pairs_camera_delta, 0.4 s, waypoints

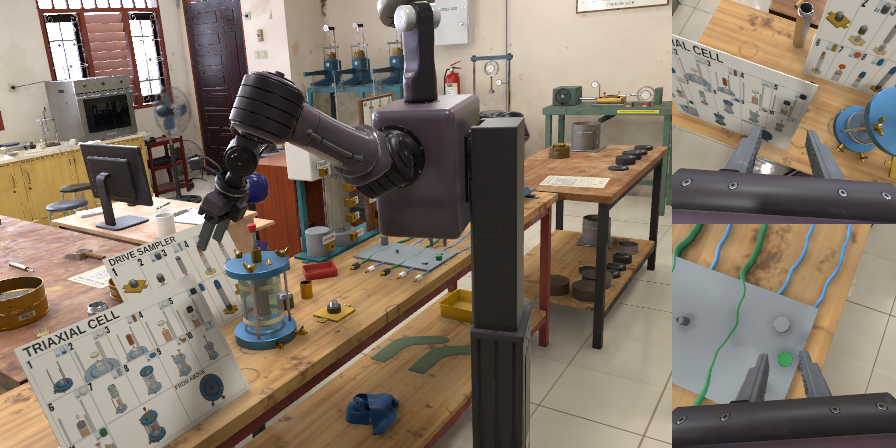R 350 63 2103, 16 75 64, 97 -1 -23, 34. L -268 34 1312, -39 81 44, 38 -29 88, 50. Base. Camera 759, -8 -96 -28

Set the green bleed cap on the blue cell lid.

R: position x=+3 y=+43 z=+13 rotation rx=+0.3 ry=+0.4 rz=+0.3 | L: position x=+0 y=+0 z=+0 | base forward=+0 left=+0 turn_left=+0.0
